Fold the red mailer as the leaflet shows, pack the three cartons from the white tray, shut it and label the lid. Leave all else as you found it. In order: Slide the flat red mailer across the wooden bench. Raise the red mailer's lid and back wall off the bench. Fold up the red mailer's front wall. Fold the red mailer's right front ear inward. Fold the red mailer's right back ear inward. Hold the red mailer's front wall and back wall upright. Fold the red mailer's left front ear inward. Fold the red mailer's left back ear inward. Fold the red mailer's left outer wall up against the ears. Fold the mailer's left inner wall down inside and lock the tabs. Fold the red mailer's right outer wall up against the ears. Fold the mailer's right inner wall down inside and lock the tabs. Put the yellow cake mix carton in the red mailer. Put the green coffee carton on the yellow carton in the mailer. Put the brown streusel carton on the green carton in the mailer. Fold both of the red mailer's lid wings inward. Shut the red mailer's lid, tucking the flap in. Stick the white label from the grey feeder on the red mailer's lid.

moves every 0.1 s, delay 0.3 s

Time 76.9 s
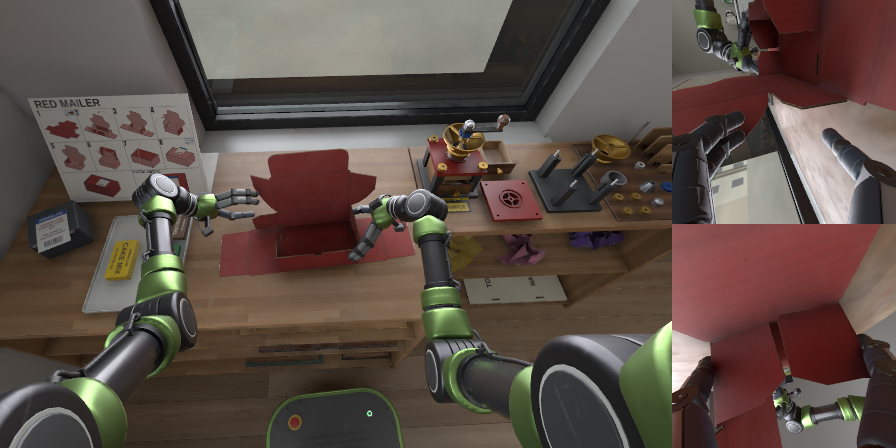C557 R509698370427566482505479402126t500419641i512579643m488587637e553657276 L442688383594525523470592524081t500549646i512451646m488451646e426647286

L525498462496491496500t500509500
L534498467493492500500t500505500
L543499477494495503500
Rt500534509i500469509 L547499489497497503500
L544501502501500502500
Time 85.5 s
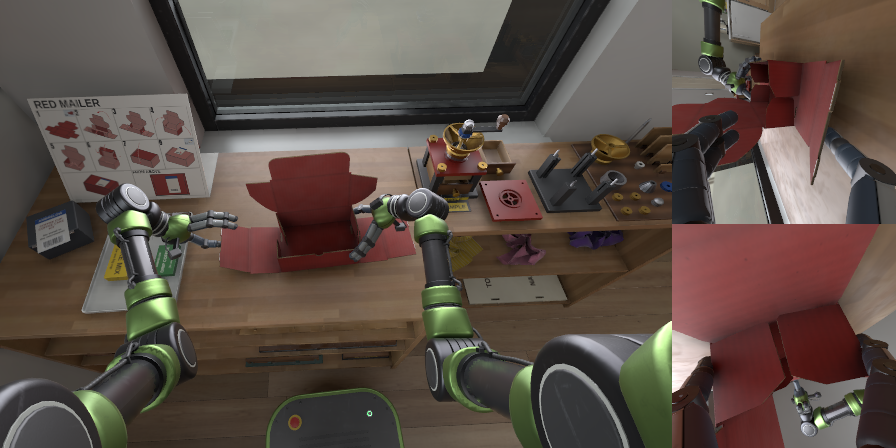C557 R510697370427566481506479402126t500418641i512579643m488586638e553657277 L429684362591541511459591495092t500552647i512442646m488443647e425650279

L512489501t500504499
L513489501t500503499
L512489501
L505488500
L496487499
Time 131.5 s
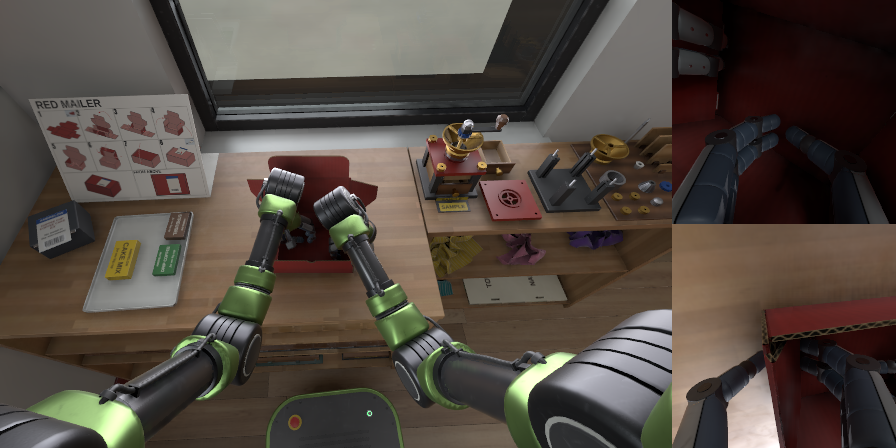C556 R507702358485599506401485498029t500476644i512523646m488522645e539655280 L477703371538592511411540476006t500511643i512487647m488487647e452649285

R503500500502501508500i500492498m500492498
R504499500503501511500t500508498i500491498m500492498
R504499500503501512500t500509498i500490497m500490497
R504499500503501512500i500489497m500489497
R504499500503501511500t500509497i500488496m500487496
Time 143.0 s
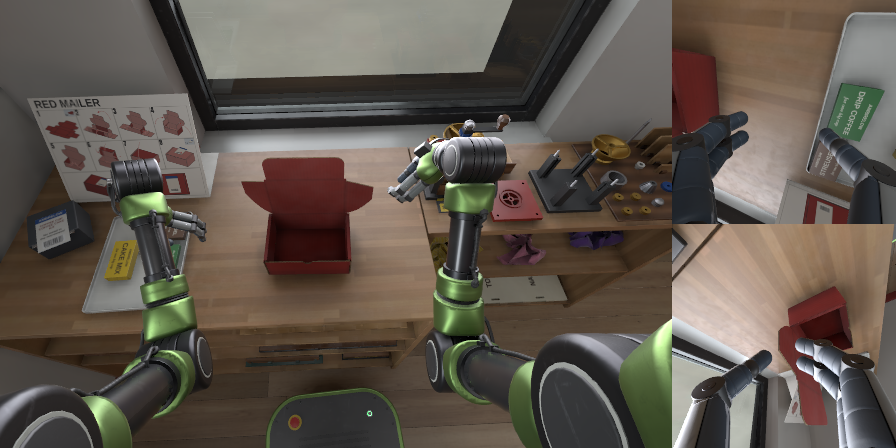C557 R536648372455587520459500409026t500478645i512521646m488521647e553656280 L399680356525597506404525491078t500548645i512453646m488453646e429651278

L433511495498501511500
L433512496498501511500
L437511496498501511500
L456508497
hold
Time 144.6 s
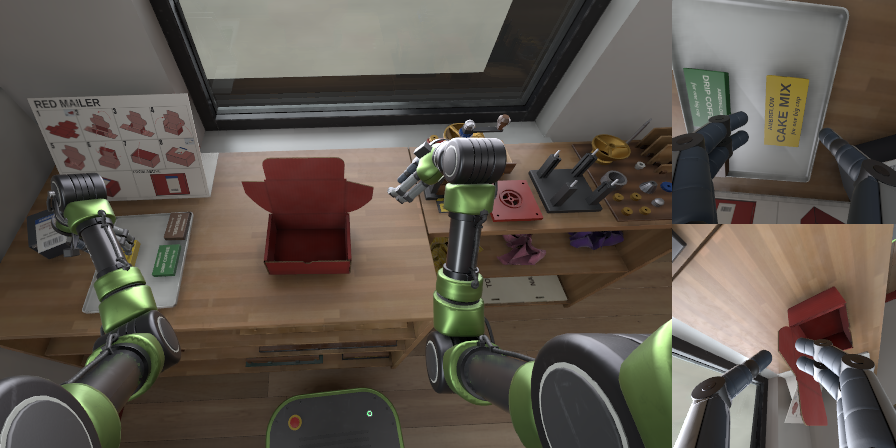C557 R536648372455587520459500409026t500478645i512521646m488521647e553656279 L355687353500600500400500492078t500548645i512453646m488453646e418647283

L501536500t500498500
L501531500t500496500i500503500m500503500
L501523500t500501500i500501500m500501500
L501517499t500496500i500504500m500504500
L501510499t500488500i500512500m500512500
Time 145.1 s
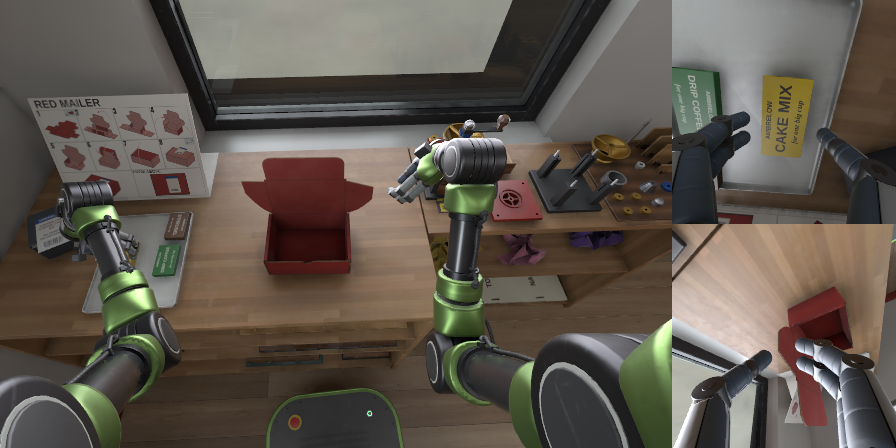C557 R536648372455587520459500409026t500478645i512521646m488521647e553656279 L355697354501600500400501492072t500545645i512456646m488456646e418647282

Li500512500m500512500
Lt500489500i500512500m500512500
Lt500498500i500501500m500501500
Lt500494498i500502499m500503499
Lt500490498i500505499m500505499
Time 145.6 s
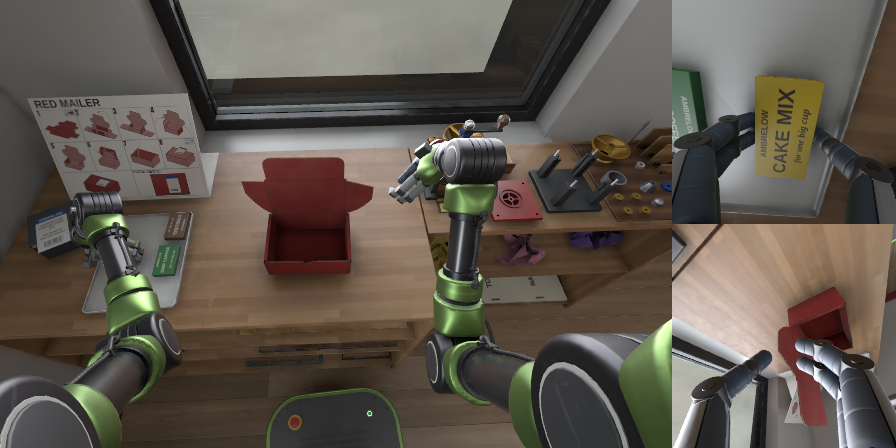C557 R536648372455587520459500409026t500478645i512521646m488521647e553656279 L355703354500600500400500492054t500536646i512465647m488465647e418647282

hold
Lt500490498i500508499m500508499
Lm500509499
Li500509499
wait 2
L501484499
L502470499
L505462499
R501499498 L511465499
L523470500500501500500
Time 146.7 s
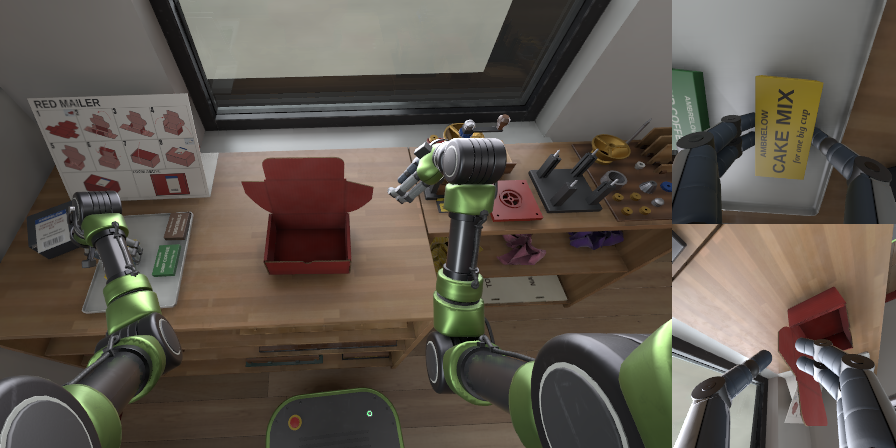C557 R536648372455587520459500409026t500478645i512521646m488521647e554656279 L355699354501600500400501492052t500534645i512466646m488466646e418647282

L537474501
L552477502
L564478503500501500500
L574480504
L580482504
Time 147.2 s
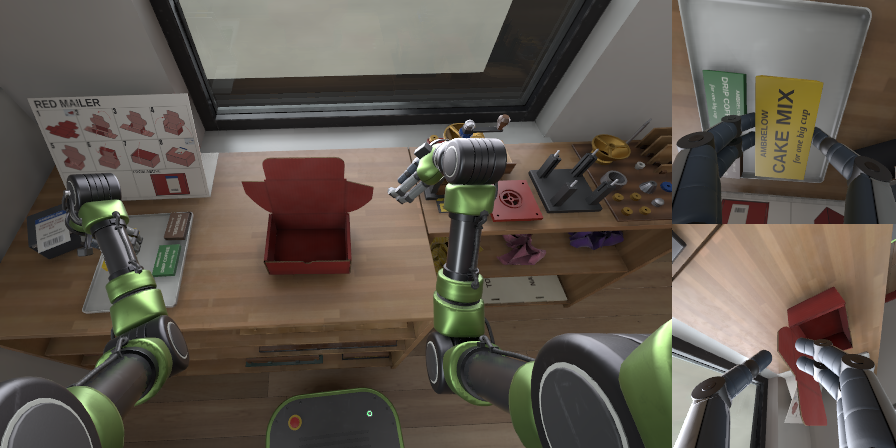C557 R536648372455587520459500409026t500478645i512521646m488521647e553656279 L367686354500600500400500493052t500534645i512466646m488466646e423649280

L583486504500501499500
L584488504
L584490505
L584491505500502500500
L582494505502504501500
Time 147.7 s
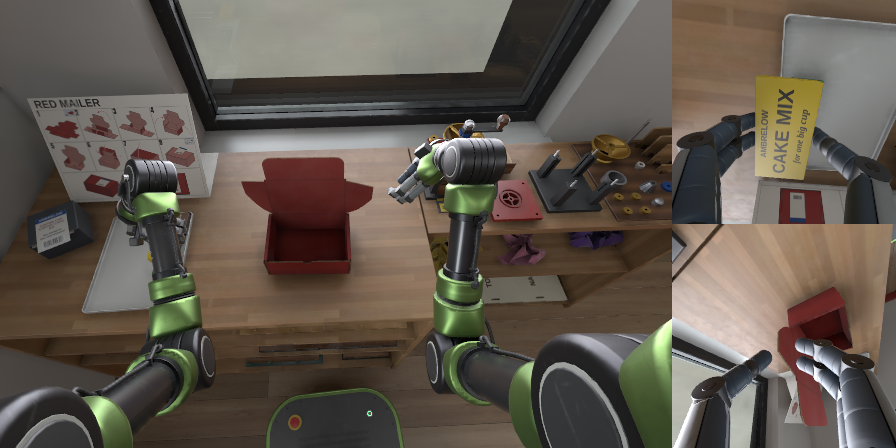C557 R536648372455587520459500409026t500478645i512521646m488521647e553656279 L400679356500600501400500494052t500534645i512466646m488466646e435652277

L581497505505506501500
L581499505507508501500
L582500506509509500500
L582501506509508499500
L580502506508508498500
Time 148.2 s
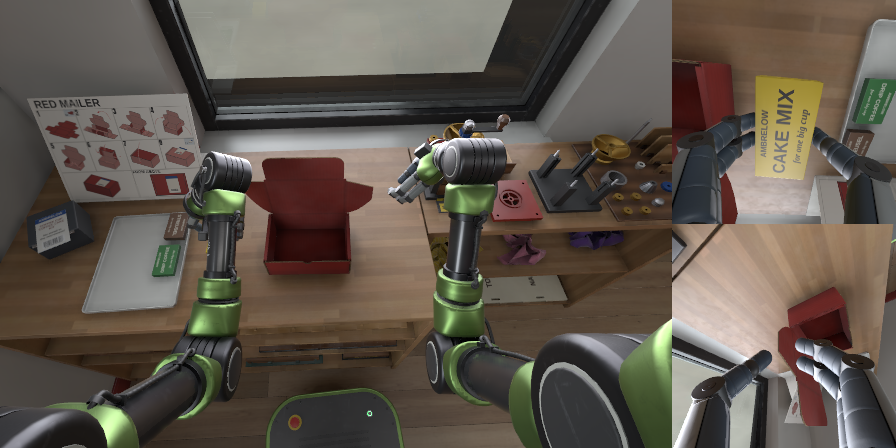C557 R536648372455587520459500409026t500478645i512521646m488521647e553656279 L436677359498600505400498501052t500534645i512466646m488466646e446653276

L573503506506506498500
L563505505504505497500
L549514503500502497500
L535527501497499497500
L524543501494496497500
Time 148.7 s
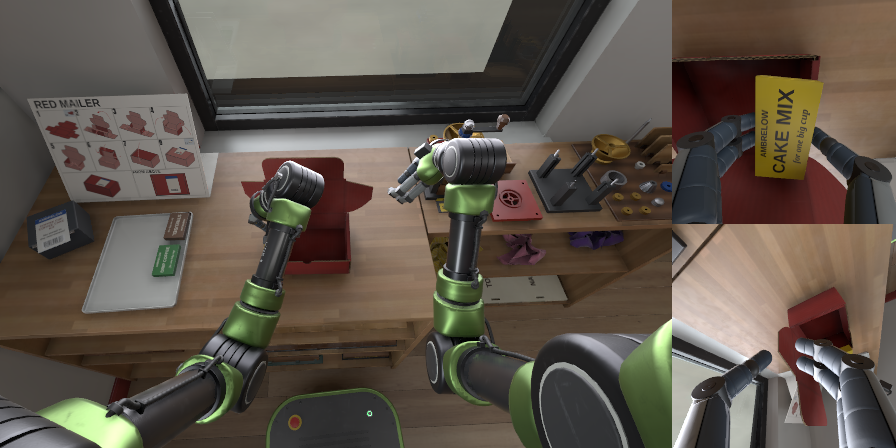C557 R536648372455587520459500409026t500478645i512521646m488521647e553656279 L469678362500599516401498511052t500534645i512466646m488466646e456652276

L516553500492494498500
L509549501490491500500
L504537500489490502500
L501524500
L499515499t500493499i500506499m500506499
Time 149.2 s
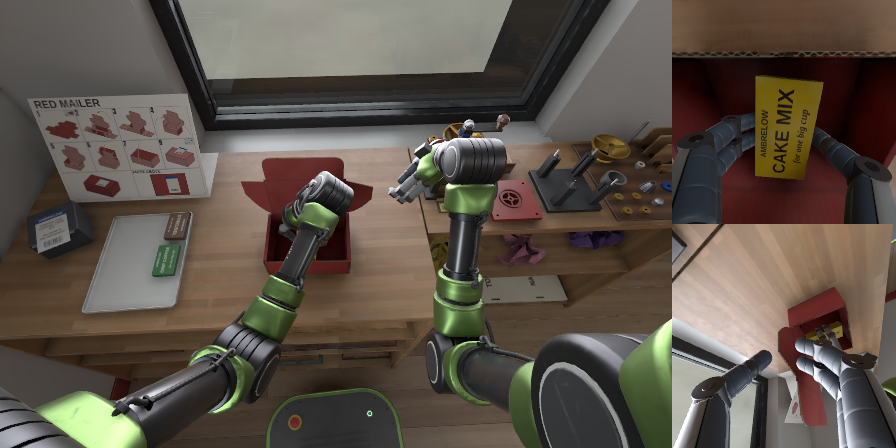C557 R536648372455587520459500409026t500478645i512521646m488521647e553656279 L481696363502600507400502505052t500534645i512466646m488466646e461650280

L499508499499499500500t500498500i500502500m500502500
Lt500501500i500499500m500499500
Lt500502500i500498500m500498500
Lt500503500i500496500m500496500
Lt500503500i500495500m500495500
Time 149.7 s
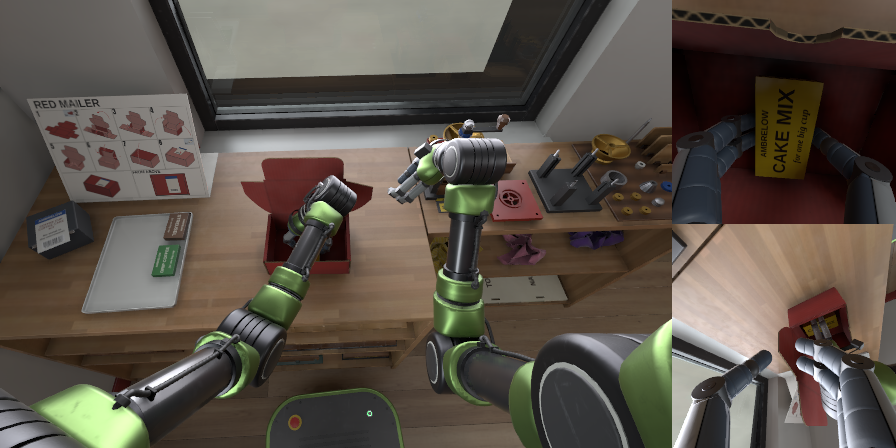C557 R536648372455587520459500409026t500478645i512521646m488521647e553656279 L481703363500600500400500499054t500536645i512465646m488465646e462647284

Lt500508500i500491500m500491500
Lt500506500i500490500m500490500
Li500491500m500491500
Lm500494500
hold
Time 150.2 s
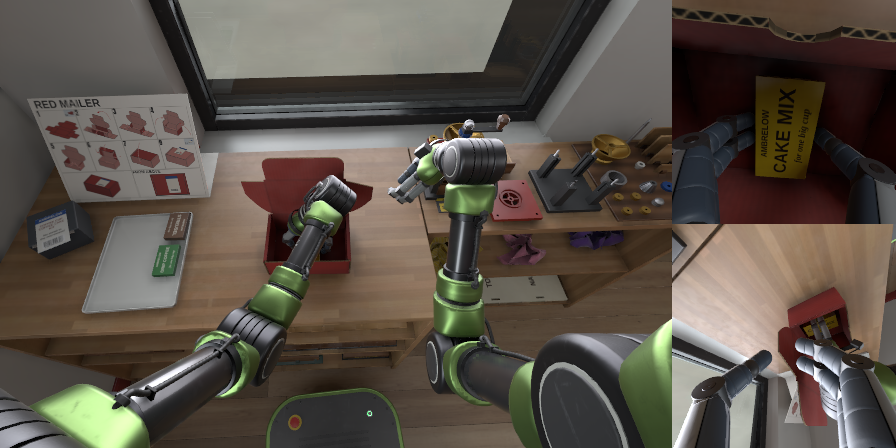C557 R536648372455587520459500409026t500478645i512521646m488521647e553656279 L481703363500600500400500499069t500543645i512458646m488458646e462647284

hold
L499490498504503499500i500499500m500499500
L499479498507506498500i500500501m500500501
L498467497509508498500i500503500m500503500
L496459498509508498500i500504500m500504500
L492451498509507500500
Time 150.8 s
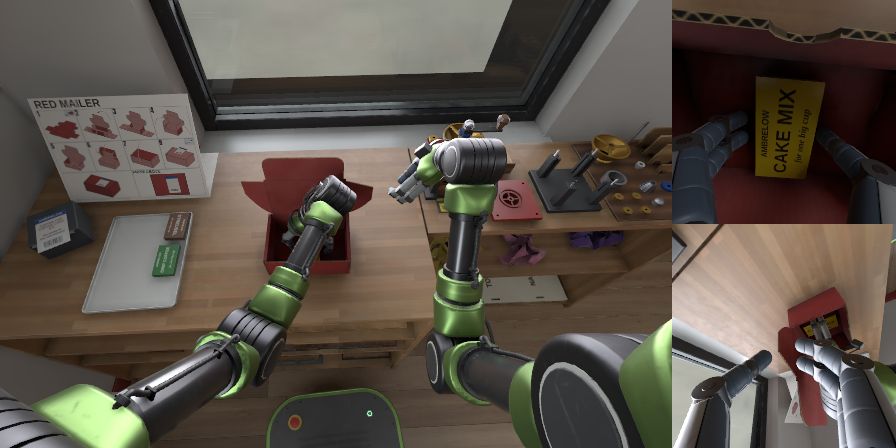C557 R536648372455587520459500409026t500478645i512521646m488521647e553656279 L481701363501600502400501501075t500544645i512453646m488453646e461649282

L486448498508506501500t500503500i500499500m500499500
L469458496i500499500m500499500
L450474495501500501500
L436487493498497501500
L432492493496495501500
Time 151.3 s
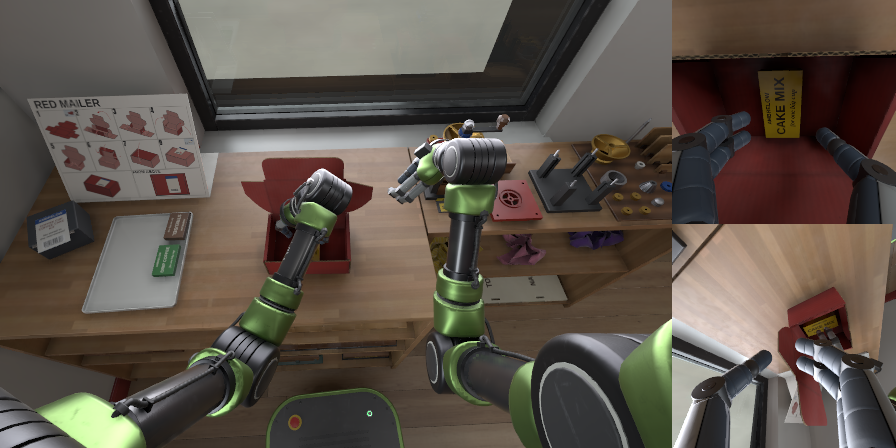C557 R536648372455587520459500409026t500478645i512521646m488521647e553656279 L478682363503599515401501512073t500546645i512455647m488455647e458652277

L432495492495495500500
L432496493495495500500
L432498493496495501500
L433499493496495501500
L433501492497496501500
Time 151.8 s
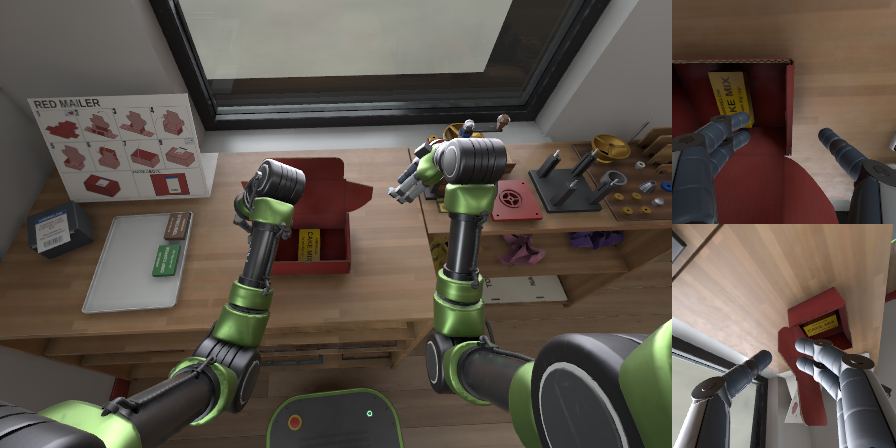C557 R536648372455587520459500409026t500478645i512521646m488521647e553656279 L448677360502599511400502506075t500547645i512455646m488455647e449654274

L433503492497496501500
L433506492497497501500
L434510493497497501500
L435514493497497501500
L435517493497496501500
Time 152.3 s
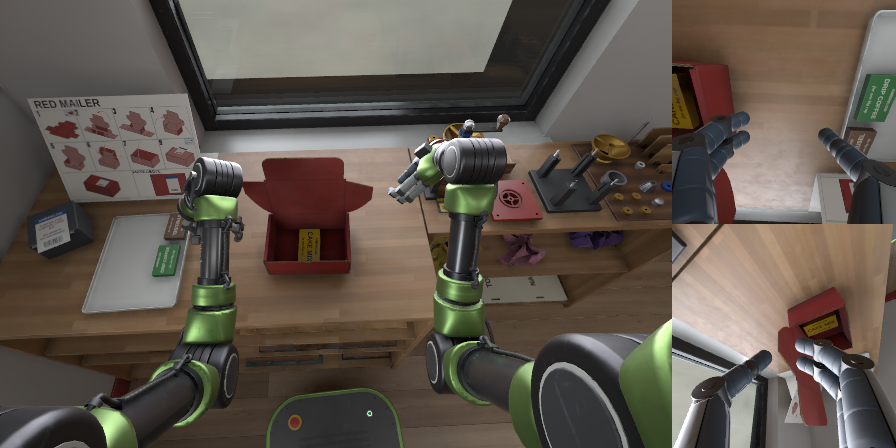C557 R536648372455587520459500409026t500478645i512521646m488521647e553656279 L421677357501600506400501500075t500547645i512455646m488455647e441654274

L435520492497496501500
L438520493498497501500
L457515494499498501500
L478507496
hold
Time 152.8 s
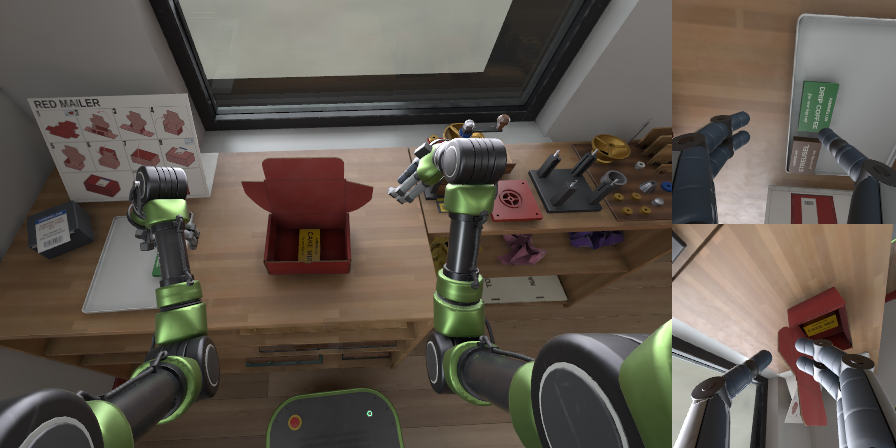C557 R536648372455587520459500409026t500478645i512521646m488521647e553656279 L390685354501600500400501495075t500547645i512455646m488455647e432653276

hold
hold
L501499500
hold
hold
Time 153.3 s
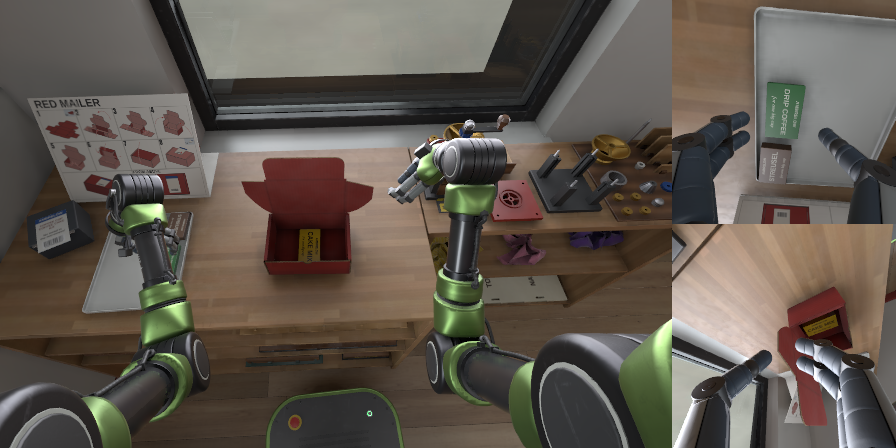C557 R536648372455587520459500409026t500478645i512521646m488521647e553656279 L384687353500600500400500494075t500547645i512455646m488455647e431653276

L501499500
hold
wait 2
L497517500
L494533500
L494538499
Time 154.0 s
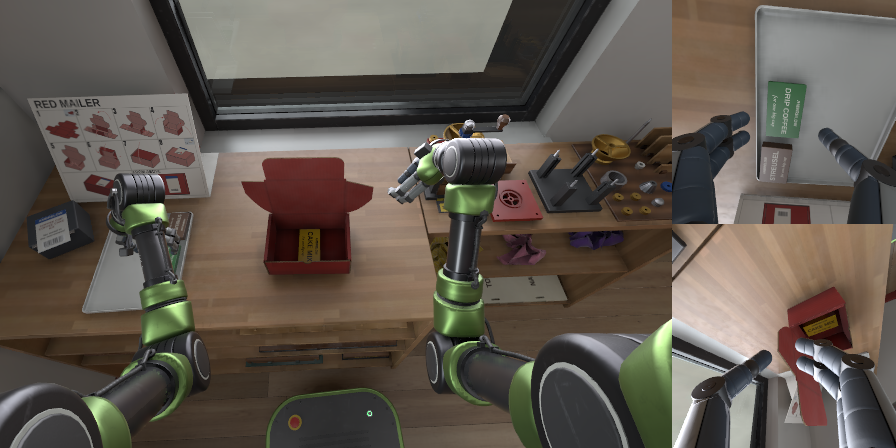C557 R536648372455587520459500409026t500478645i512521646m488521647e553656279 L384687354500600500400500494075t500547645i512455646m488455647e431652276

L497530499
L499518499
L500509499
L497503499
L494501498
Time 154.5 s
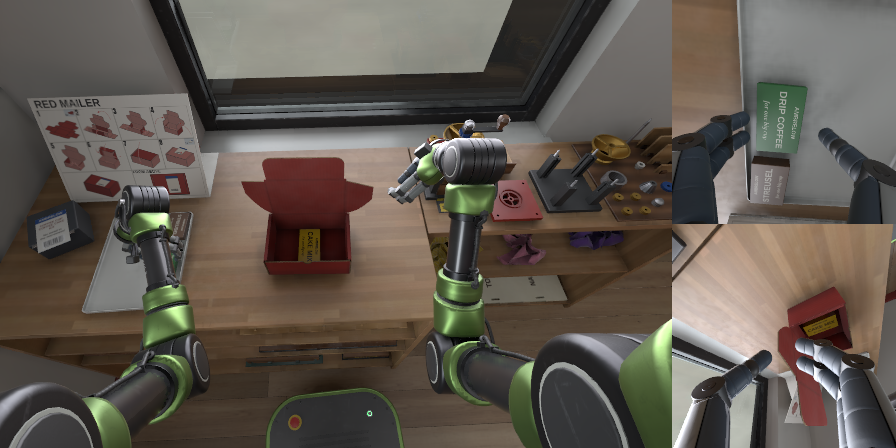C557 R536648372455587520459500409026t500478645i512521646m488521647e553656279 L383699354500600500400500494075t500547645i512455646m488455647e431653275

L492500498
L492500498
L494499499
hold
L501500500
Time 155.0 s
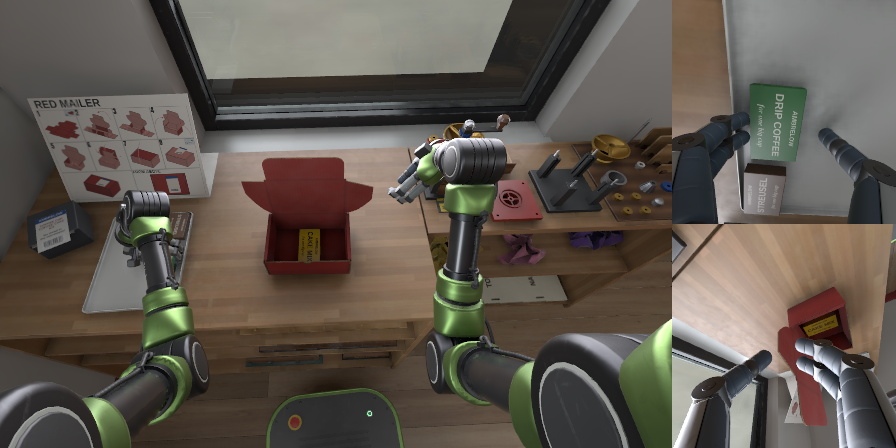C557 R536648372455587520459500409026t500478645i512521646m488521647e553656279 L380701354500600500400500494075t500547645i512455646m488455647e430653275

L504501499
L505502499
L504503499
hold
L501502499t500495500i500504500m500504500
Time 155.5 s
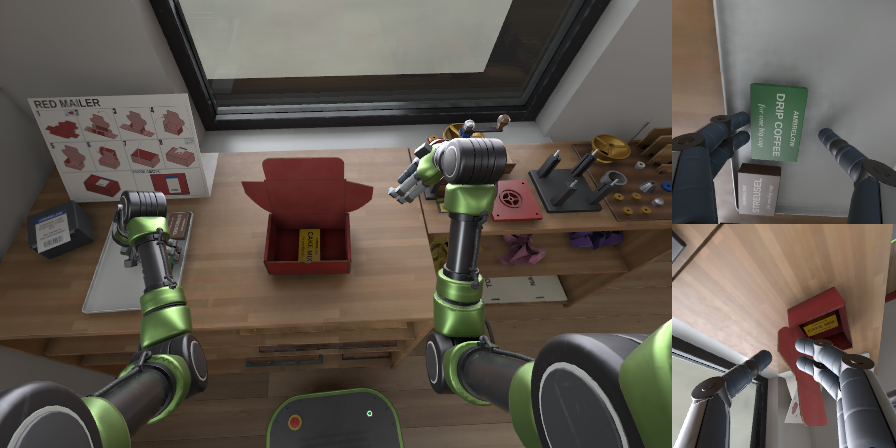C557 R536648372455587520459500409026t500478645i512521646m488521647e553656279 L380701354500600500400500494075t500547645i512455646m488455647e430653275

Lt500487500i500512500m500512500
Li500512500m500512500
Lt500488500i500512500m500512500
Lt500499500i500501500m500501500
Lt500496500i500502500m500502500
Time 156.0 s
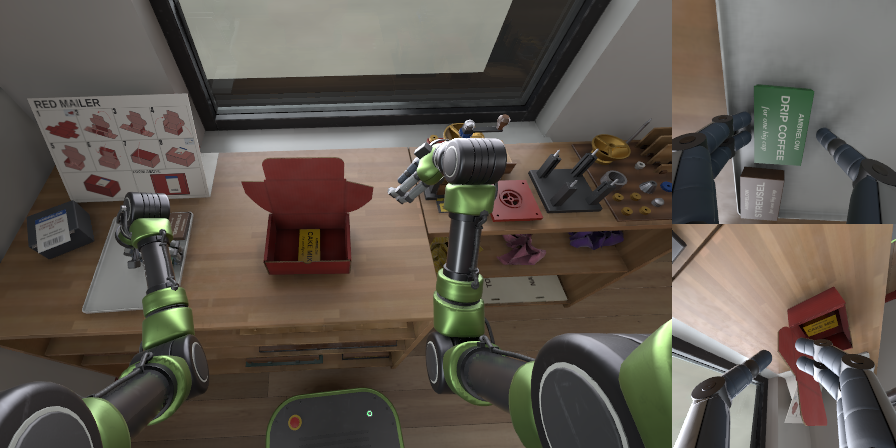C557 R536648372455587520459500409026t500478645i512521646m488521647e553656279 L381703354500600500400500494061t500539645i512461647m488461647e430653275

Lt500492498i500505499m500505499
Lt500490498i500507499m500507499
hold
Lt500491499i500509499m500509499
hold
hold
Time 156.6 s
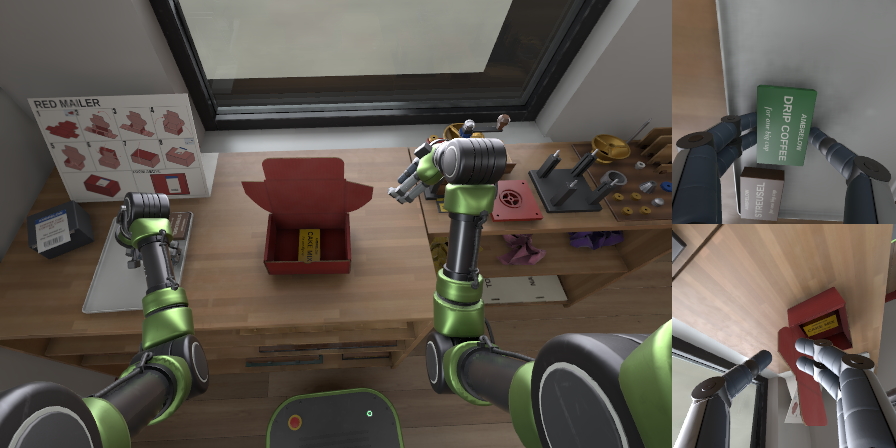C557 R536648372455587520459500409026t500478645i512521646m488521647e553656279 L381703354500600500400500494051t500533645i512465647m488465647e430653275

hold
hold
L500500499
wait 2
L500486498
L501471499
L505463499
L511463500
L525467501
L540469503
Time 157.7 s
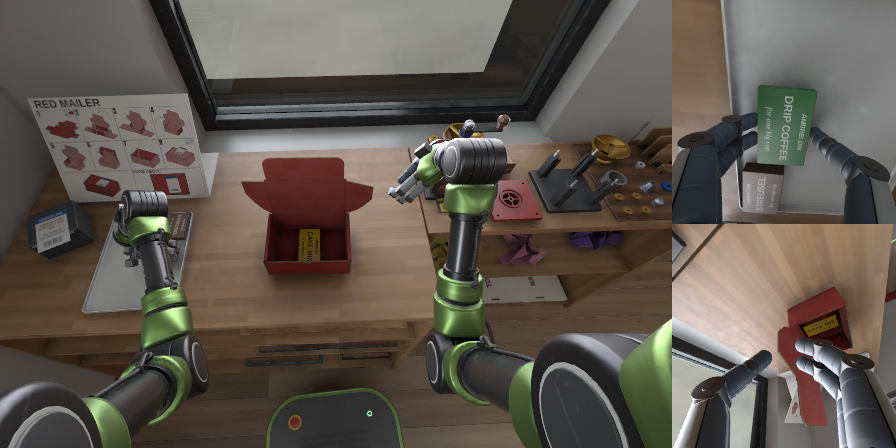C557 R536648372455587520459500409026t500478645i512521646m488521647e553656279 L381697354500600500400500494051t500534645i512466647m488466647e430653275

L556471505499501500500
L568474505
L575477506500501499500
L577481506500501499500
L577486506502503500500
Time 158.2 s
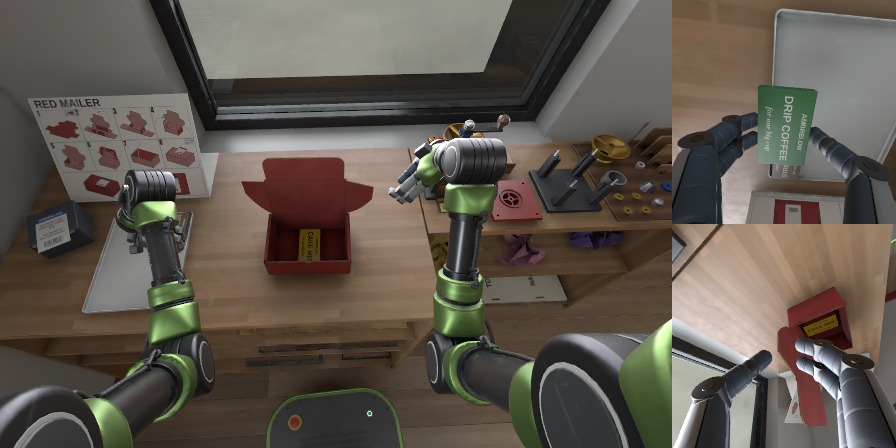C557 R536648372455587520459500409026t500478645i512521646m488521647e553656279 L396683355500600500400500494051t500534645i512466647m488466647e435653276

L577491506504505501500
L577496506506506501500
L577499506507507501500
L578500507508508500500
L577501507508508499500
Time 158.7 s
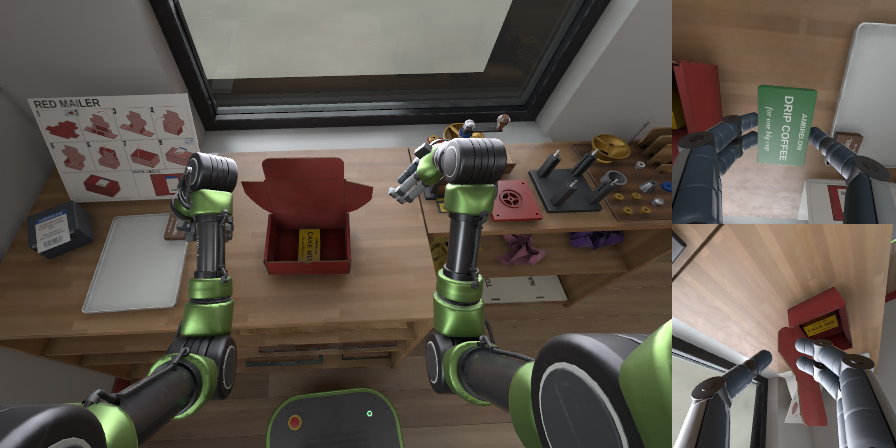C557 R536648372455587520459500409026t500478645i512521646m488521647e553656279 L429677358498600503400499499051t500534645i512466647m488466647e445653276

L574502506507508498500
L568504505505506497500
L556509503503504497500
L544516502500501497500
L532530501497498497500
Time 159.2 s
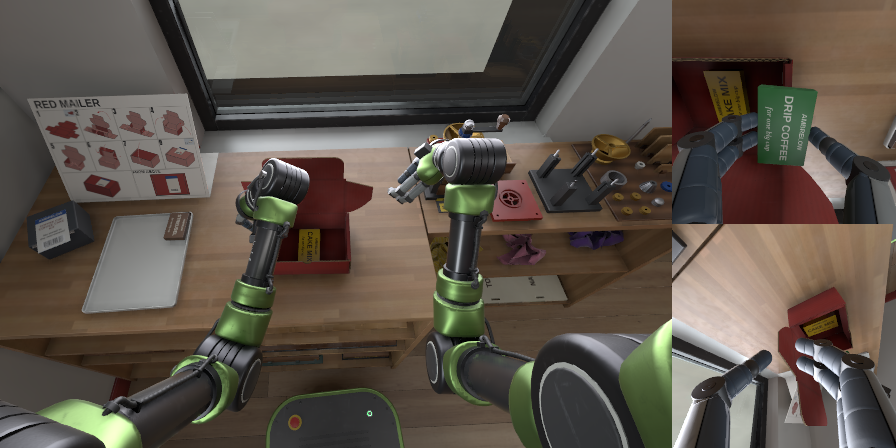C557 R536648372455587520459500409026t500478645i512521646m488521647e553656279 L463677362499599514401498510051t500534645i512466647m488466647e455653276

L523543501494495497500
L513543500492494499500
L506534500492493500500
L501522499493494501500
L499514499495496501500t500493499i500506499m500506499
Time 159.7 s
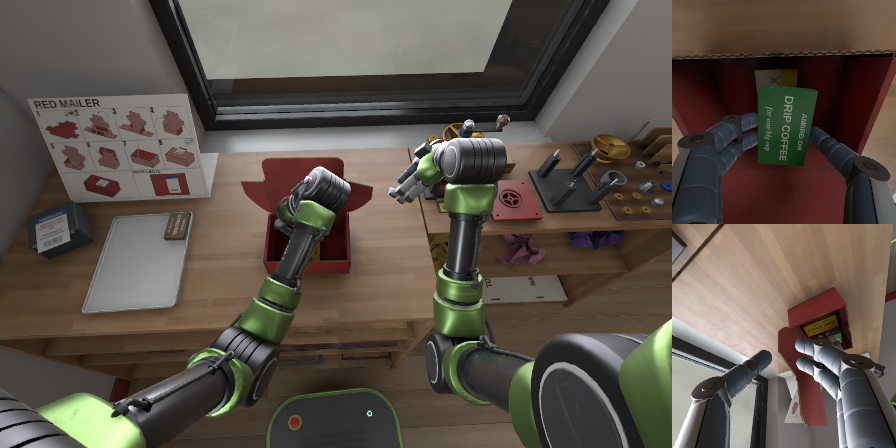C557 R536648372455587520459500409026t500478645i512521646m488521647e553656279 L480689363502599511400502508051t500534645i512466647m488466647e460650279

L499507499t500497500i500502500m500502500
L499503499499499500500t500501500i500499500m500499500
Lt500502500i500498500m500498500
Lt500503500i500497500m500497500
Lt500504500i500496500m500496500
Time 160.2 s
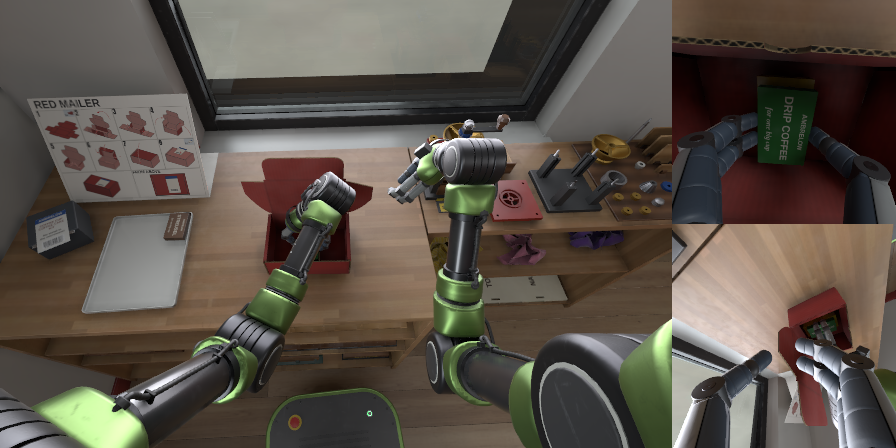C557 R536648372455587520459500409026t500478645i512521646m488521647e553656279 L480697363501600503400501502052t500534645i512465647m488466647e461648283

Lt500507500i500493500m500493500
Li500495500m500495500
hold
hold
hold
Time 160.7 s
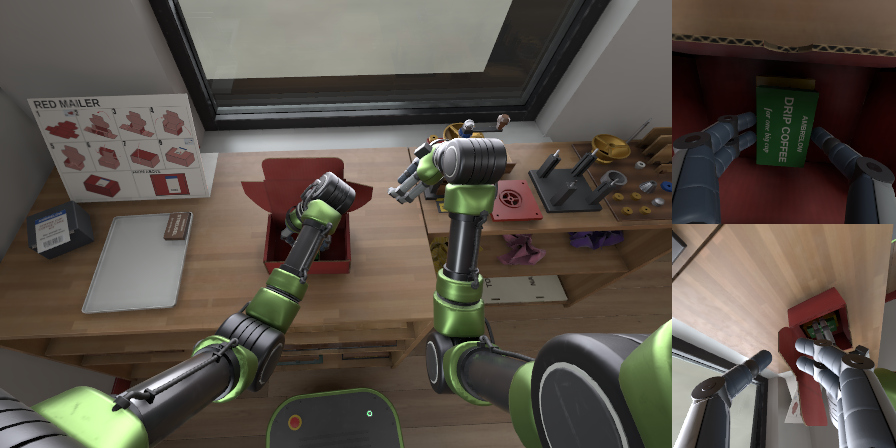C557 R536648372455587520459500409026t500478645i512521646m488521647e553656279 L480698363501600502400501501064t500541645i512459647m488460647e461648282

hold
L499486499505504499500
L498472498510508498500
L494454497512510498500
L485446497510508500500t500503500i500497500m500496500
L465455498
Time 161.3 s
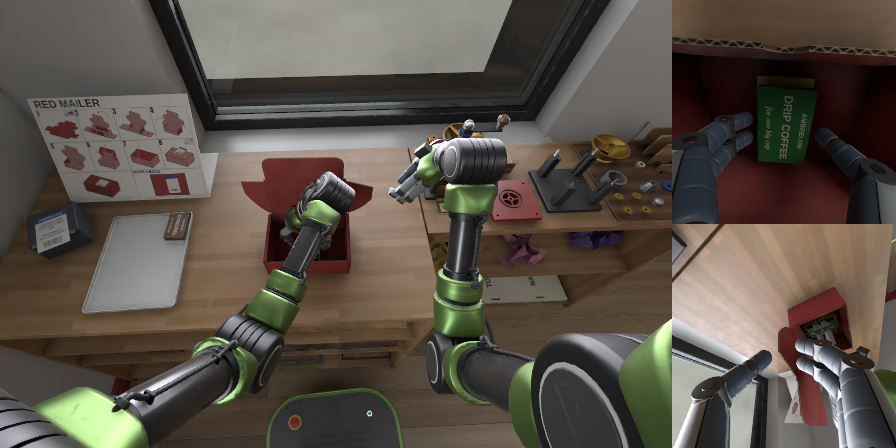C557 R536648372455587520459500409026t500478645i512521646m488521647e553656279 L480694363502600507400502505068t500543645i512458647m488458647e460650280

L446472499500500501500t500503500i500497500m500497500
L433486499497497501500
L430492500496496501500
L430495499496496501500
L431497500496496501500
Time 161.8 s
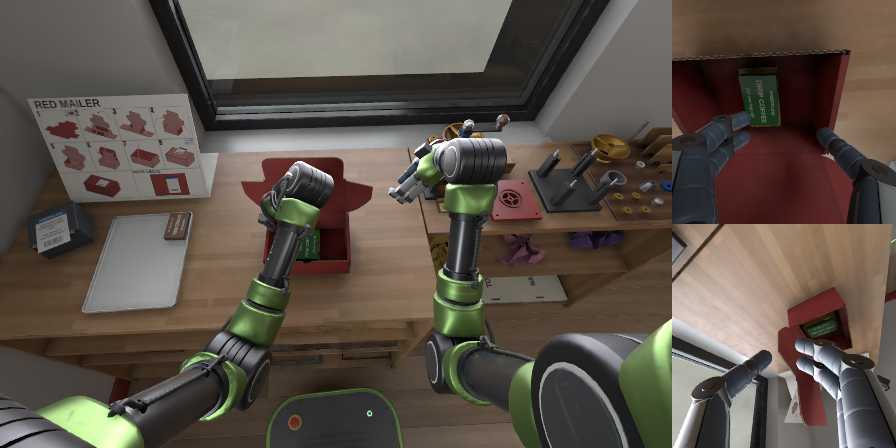C557 R536648372455587520459500409026t500478645i512521646m488521647e553656279 L464678363503599514401501511074t500546645i512455647m488455647e454653276

L432498500496496501500
L433499501496496501500
L433501504496496501500
L434503508497497501500
L435506513498497501500
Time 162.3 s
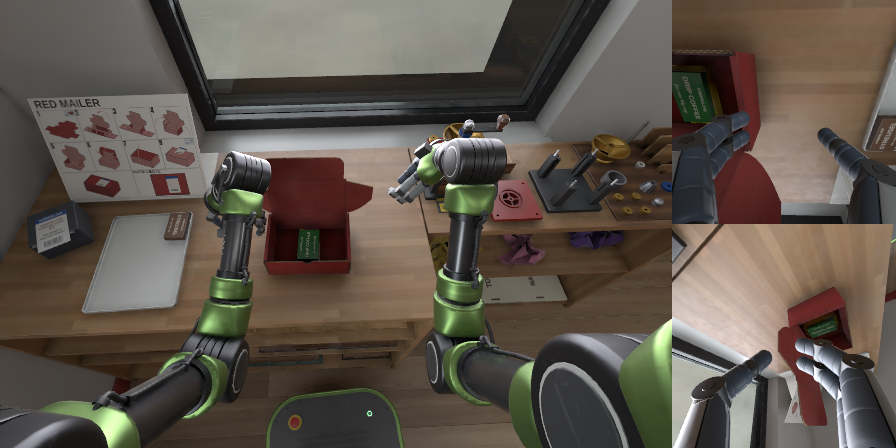C557 R536648372455587520459500409026t500478645i512521646m488521647e553656279 L434677363502600508400501505074t500546645i512455647m488455647e445653278

L436510518498497501500
L436514523497497501500
L437517527497497501500
L438519531
L443520531498498501500
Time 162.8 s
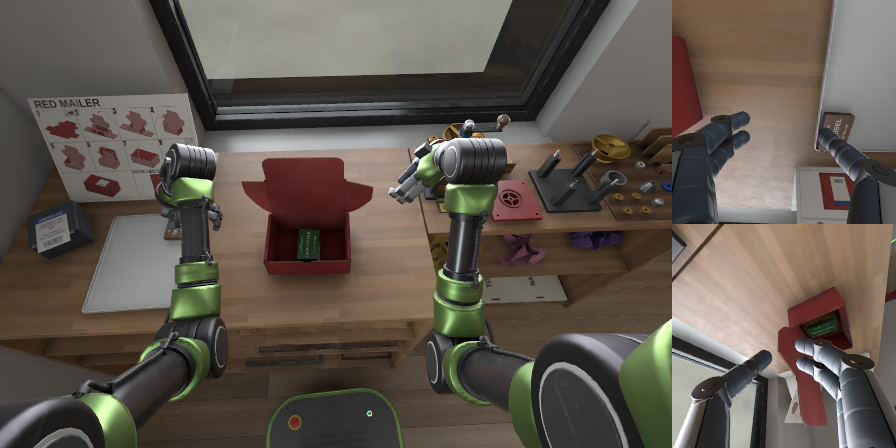C557 R536648372455587520459500409026t500478645i512521646m488521647e553656279 L406680370501600503400501500074t500546645i512455647m488455647e436649286

L460514522
hold
L495501503
hold
hold
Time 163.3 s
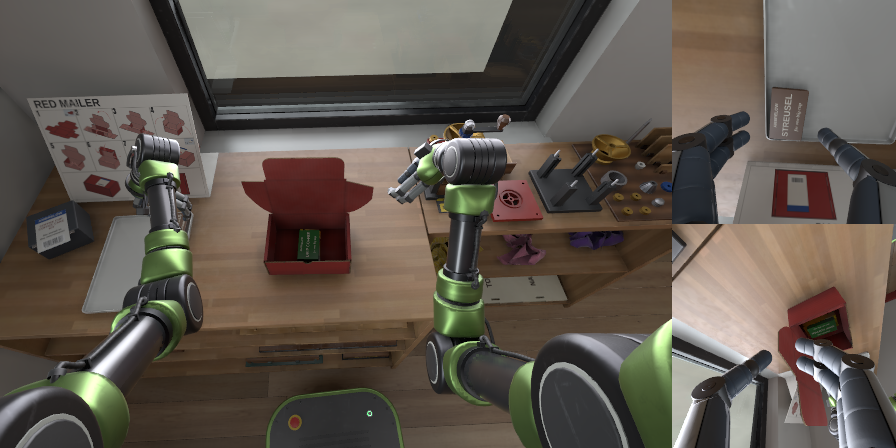C557 R536648372455587520459500409026t500478645i512521646m488521647e554656279 L385688380500600499400500498074t500546645i512455647m488455647e427639298

L497515500
L494530501
L494535500
L497528500
L499516499
